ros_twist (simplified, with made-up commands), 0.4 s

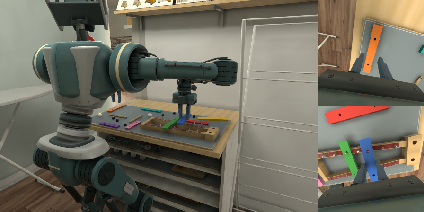R 355 -300 94, 0 0 -100, 1 -100 0, 27. L 538 275 69, 1 0 -100, 0 -100 0, 40. Base. Camera -611 -674 460, 84 45 -29, 47 -88 -2

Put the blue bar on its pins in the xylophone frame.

right_twist: {linear: {x: -0.006, y: -0.011, z: -0.011}, angular: {x: 0.00, y: 0.01, z: -0.03}}
right_gripper: {position: 0.018}
left_twist: {linear: {x: 0.000, y: 0.000, z: 0.000}, angular: {x: 0.00, y: 0.00, z: 0.00}}
left_gripper: {position: 0.040}
cmd_vel: {linear: {x: 0.000, y: 0.000}, angular: {z: 0.000}}
